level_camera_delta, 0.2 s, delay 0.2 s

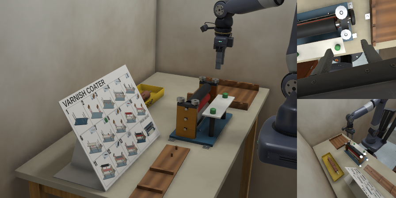R 301 477 1617, -1 100 0, 32 0 95, 65. Base. Camera 705, 1 37 93, 100 -2 0

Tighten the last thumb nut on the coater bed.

R569439469500500500525 B500500500
